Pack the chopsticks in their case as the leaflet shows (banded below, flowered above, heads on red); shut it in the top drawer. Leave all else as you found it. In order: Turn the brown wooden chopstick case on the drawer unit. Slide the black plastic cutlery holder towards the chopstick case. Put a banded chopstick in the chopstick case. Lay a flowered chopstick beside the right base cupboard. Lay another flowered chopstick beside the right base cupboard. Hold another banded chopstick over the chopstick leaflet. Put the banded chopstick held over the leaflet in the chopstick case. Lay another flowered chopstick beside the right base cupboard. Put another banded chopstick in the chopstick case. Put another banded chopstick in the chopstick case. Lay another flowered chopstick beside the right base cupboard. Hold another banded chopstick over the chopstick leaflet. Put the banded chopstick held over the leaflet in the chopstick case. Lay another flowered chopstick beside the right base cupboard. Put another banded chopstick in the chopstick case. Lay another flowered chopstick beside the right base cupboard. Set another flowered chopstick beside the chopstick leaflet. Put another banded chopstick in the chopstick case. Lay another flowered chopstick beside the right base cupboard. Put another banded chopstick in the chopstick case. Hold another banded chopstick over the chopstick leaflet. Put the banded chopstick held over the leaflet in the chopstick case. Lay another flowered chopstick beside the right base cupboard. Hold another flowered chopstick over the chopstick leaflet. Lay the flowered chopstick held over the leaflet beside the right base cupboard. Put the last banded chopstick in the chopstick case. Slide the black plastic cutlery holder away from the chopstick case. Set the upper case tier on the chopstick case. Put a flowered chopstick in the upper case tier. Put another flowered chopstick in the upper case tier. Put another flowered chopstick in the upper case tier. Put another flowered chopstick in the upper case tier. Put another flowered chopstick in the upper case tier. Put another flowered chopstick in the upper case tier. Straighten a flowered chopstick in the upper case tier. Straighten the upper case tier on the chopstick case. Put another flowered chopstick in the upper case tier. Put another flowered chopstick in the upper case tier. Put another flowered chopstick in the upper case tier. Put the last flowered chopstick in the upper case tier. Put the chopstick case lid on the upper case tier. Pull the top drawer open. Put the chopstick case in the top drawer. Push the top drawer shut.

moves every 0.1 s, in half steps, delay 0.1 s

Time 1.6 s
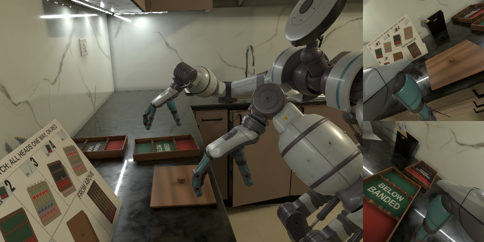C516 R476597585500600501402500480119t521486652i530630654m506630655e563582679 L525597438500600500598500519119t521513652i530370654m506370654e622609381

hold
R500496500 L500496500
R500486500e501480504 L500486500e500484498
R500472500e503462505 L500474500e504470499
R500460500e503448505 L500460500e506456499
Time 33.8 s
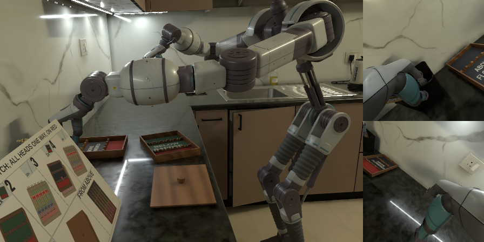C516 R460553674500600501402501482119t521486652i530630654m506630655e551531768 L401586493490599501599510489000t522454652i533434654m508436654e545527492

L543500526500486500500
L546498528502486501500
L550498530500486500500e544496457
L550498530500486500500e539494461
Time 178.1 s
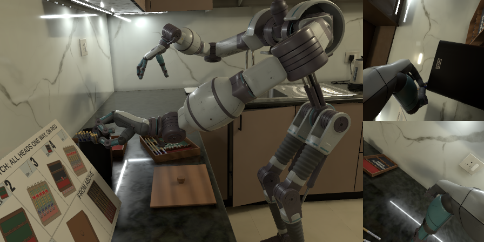C516 R460553674500600501402500482119t521486652i530630654m506630654e551531768 L430577482423535447560566455000t524450632i527428635m509446591e580515462

Lm500500496
Lm500500496
L498500499m500500496
Lm500500496
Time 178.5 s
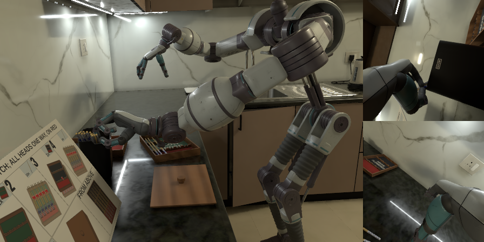C516 R460553674500600501402500482119t521486652i530630654m506630654e551531768 L430577482423535447560566455000t524451632i527428635m509446586e580515462

hold
L500500500m500499498
Lm500499498
Li500502499m500499499
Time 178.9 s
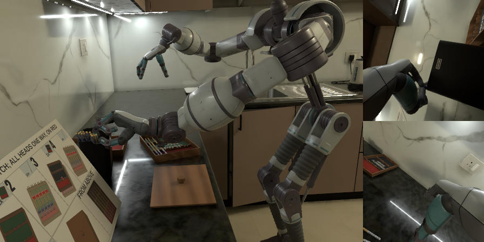C516 R460553674500600501402500482119t521486652i530630654m506630654e551531768 L429577481423535447560566455000t524451632i527428635m509446582e580515462

Lt500499500i500501500m500501500
Lt500501500i500499500m500501501
hold
Lt500502500i500498500
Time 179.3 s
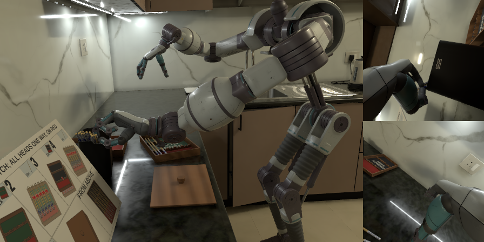C516 R460553674500600501402500482119t521486652i530630654m506630654e551531768 L429577481423535447560566455000t524451632i527428635m509446581e580515462

Lt500504500m500500504
Lt500505500m500500507
Lm500500508
Lt500502501m500499507
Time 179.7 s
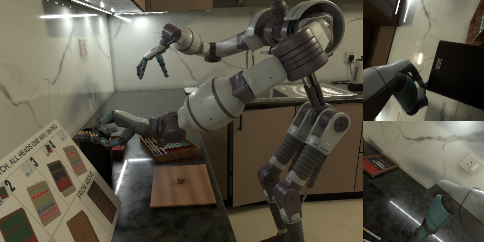C516 R460553674500600501402500482119t521486652i530630654m506630654e551531768 L429577481423535447560566455000t524454632i527426635m509446585e580515462

L502500501t500501501
L503498502
Lm499500501
hold
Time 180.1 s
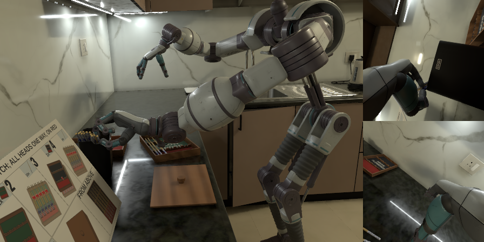C516 R460553674500600501402500482119t521486652i530630654m506630654e551531768 L430577482423535447561566455000t524457633i527426635m509445592e580515461

hold
Lt500498500i500502500m500500501
Lt500495500i500505501
hold
Lt500496500i501505500
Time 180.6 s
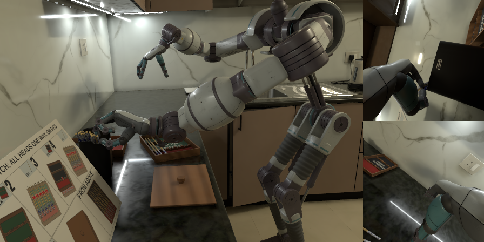C516 R460553674500600501402500482119t521486652i530630654m506630654e551531768 L430576482423535447560566455000t524455633i527428635m508446593e580515461

Lt500496500i501505500
Lt500501499i500501499
Lt500498498i500503498m500500498
Lt500497497i500504497m500501496
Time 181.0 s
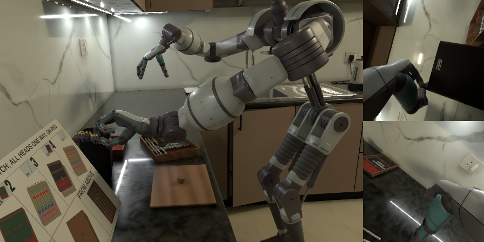C516 R460553674500600501402500482119t521486652i530630654m506630654e551531768 L430576482423535447560566455000t524452634i528432637m508446593e580515461

Li501503498
L501498498m500500496
L503492492m500500496
L505484484m500500496
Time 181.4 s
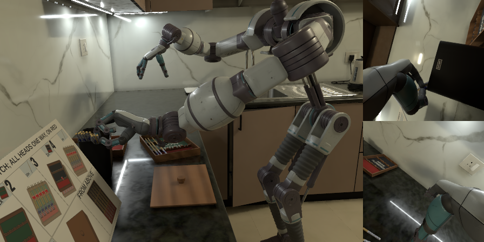C516 R460553674500600501402500482119t521486652i530630654m506630654e551531768 L430576482423535447561566455000t524453633i528432636m508446589e580515461

L508480481m500500496
L509478479e515482491
L511470469502498497500t501497499m500500497e520474487
L510458459502496494500m500499497
